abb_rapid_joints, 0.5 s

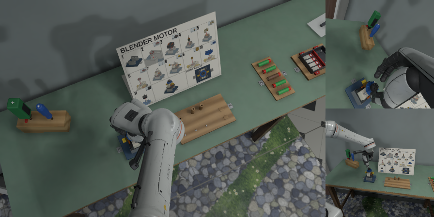R joints 17 13 108 -121 -53 105, 618 -43 1008, 2 -3 -100, 73 68 0, 37, tips 22 37 176, 34 95 178, 9 96 178, -14 58 94, -30 56 84. Torso joints 527. Base. Camera 302 -98 1928, 39 -7 -92, -17 -99 0
MoveAbsJ [16.9,13.3,108.3,-121.3,-53.5,105.3], vmax, fine, tool0;
g_MoveTo 36.6;
Set_thumb [21.6,37.3,176.1];
Set_index [33.7,94.9,178.1];
Set_middle [8.7,95.6,177.5];
Set_ring [-13.8,57.5,93.9];
Set_little [-30.0,55.6,84.4];
Set_torso [526.6];
Set_base [0.0,0.0,0.0];

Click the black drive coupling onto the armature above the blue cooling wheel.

MoveAbsJ [18.6,2.4,116.5,-122.1,-57.4,107.9], vmax, fine, tool0;
g_MoveTo 37.0;
Set_thumb [21.7,37.4,176.1];
Set_index [33.7,94.8,178.1];
Set_middle [8.7,95.8,177.6];
Set_ring [-13.8,57.5,94.1];
Set_little [-29.5,55.7,84.4];
